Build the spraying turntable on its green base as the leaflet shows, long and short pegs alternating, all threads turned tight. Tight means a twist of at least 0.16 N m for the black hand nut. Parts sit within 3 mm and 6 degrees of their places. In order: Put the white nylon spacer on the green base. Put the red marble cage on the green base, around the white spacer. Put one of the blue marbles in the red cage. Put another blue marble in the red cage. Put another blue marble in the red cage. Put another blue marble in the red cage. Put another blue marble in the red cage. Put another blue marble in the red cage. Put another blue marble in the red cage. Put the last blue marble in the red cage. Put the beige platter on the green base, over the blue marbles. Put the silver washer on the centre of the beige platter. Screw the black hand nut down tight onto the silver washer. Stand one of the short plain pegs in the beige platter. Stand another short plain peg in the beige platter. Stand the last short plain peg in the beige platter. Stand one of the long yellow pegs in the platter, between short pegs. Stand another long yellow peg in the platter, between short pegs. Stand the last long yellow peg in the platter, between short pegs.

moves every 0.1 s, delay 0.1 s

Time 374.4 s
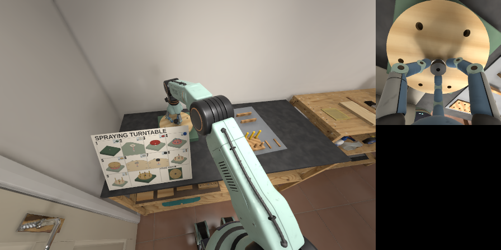C548 R478647389500600500597500526037t500474646i523514646m477513646e515561313

R500500500500441500500
R500500500500441499500t500499500
R500500500500442499500
R500500500499441499500
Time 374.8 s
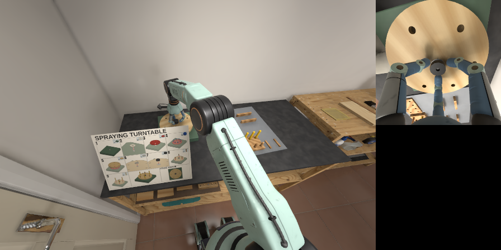C548 R477647389500600500540500592040t500472646i524514646m476514646e515561313

R500500500499442499500i501500500
R500501500500441500500
R500500500500442500500
R500499500500440499500
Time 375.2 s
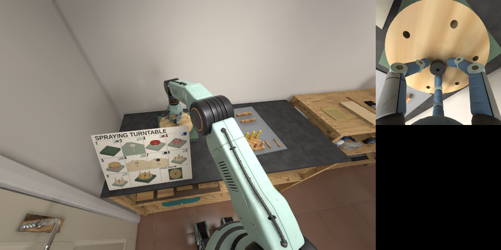C548 R478647389500600500455500589041t500472646i525514646m476514646e515561313

R500500500500440499500
R500500500500441499500
R500500500500445500500t500504500i496498500m503498500
R500500500500463500500
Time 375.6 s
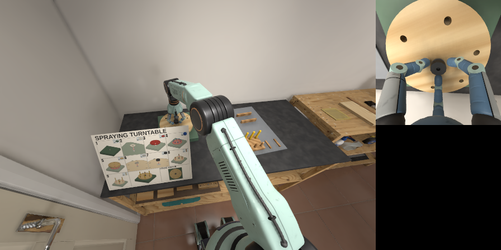C548 R478647389500600500402500521041t500472646i525514646m476514646e515561313

R500500500500483500500i496498500m503498500
R500500500t500504500i496498500m504498500
R500500500500501500500i496498500
Rt500499500i496498500m504498500
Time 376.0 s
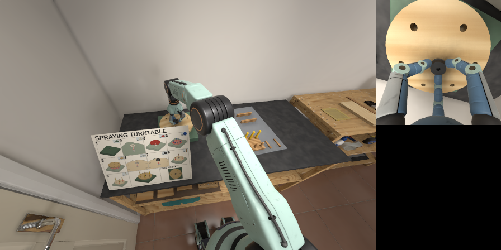C548 R478647389500600500400500496031t500477646i520512647m480512646e515561313

R500500500500505500500t500501500i499499500m501500500
R500500500500524500500t500511496i486492493m513492494
R500500500500543500500t500522489i474485483m525485484
R500500500500552500500t500528484i466482474m532481475
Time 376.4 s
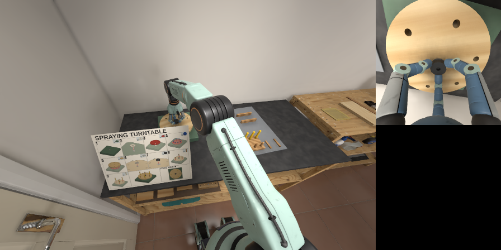C548 R478647389500600500402500521028t500478646i519510647m482511646e515561313

R500500500500554501500m531482477
R500499500500554501500i467482476
R499499500500554501500t500526486
R499499500500554500500
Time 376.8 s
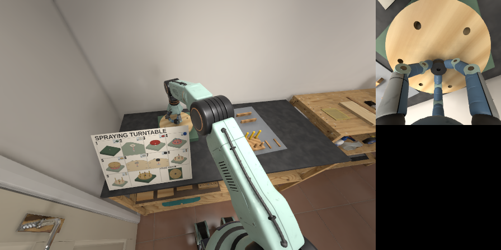C548 R478647389500600500448500585026t500479645i518510646m482509645e515561314

R499499500500554500500
R499499500501553501500
R499499501501552501500
R499499501500549501500
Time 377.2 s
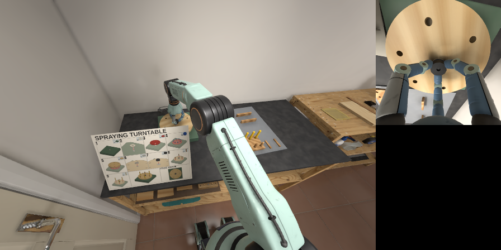C548 R478647389500600500526500596026t500479645i518511646m482509645e515561313

R499499501500544500500
R499499501501539500500
R499499501501536501500
R499499502500533501500
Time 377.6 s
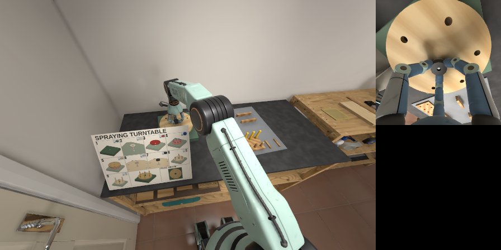C548 R478647389500600500578500562026t500479645i520508646m485513645e515561314

R500499502500531500500t500525486i465486476m527477478
R500499501501528500500i464490477m526474478
R500498500501524500500i464493477m524472477
R500498500500514500500i463496477m522469477
